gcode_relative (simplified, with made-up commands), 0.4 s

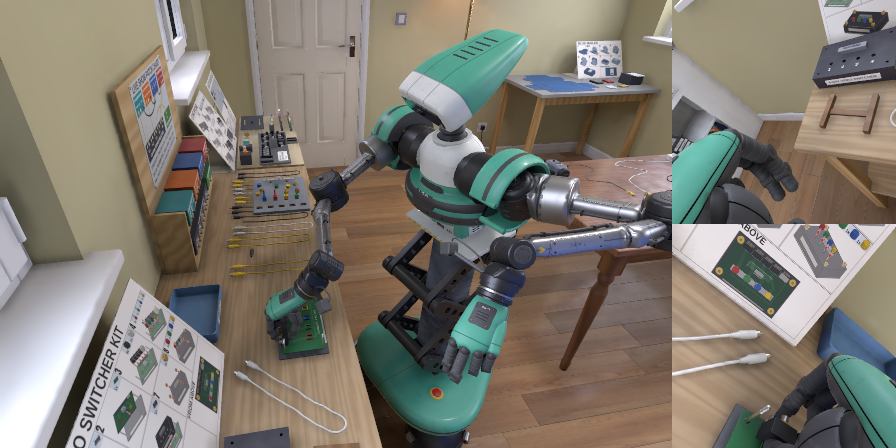R 611 74 39, 2 0 -100, 93 -36 2, 6, tips 15 32 124, 16 61 125, 7 45 62, -10 43 56, -22 41 51. L 421 430 203, 1 0 -100, -92 -39 -1, 22, tips 15 -28 124, 24 -65 125, 7 -65 125, -10 -40 66, -21 -39 59. Base. Camera 855 728 805, -43 -72 -54, -86 51 1

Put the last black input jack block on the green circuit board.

T1 G91 G1 X-0.1 Y-0.1 Z-0.4 A0.0 B0.0 C0.0 S7.6
T1 M100 (thumb) -3.9 -32.0 13.0
T1 M100 (index) -5.9 31.9 14.8
T2 G91 G1 X0.0 Y0.0 Z0.0 A0.0 B0.0 C0.0 S21.9
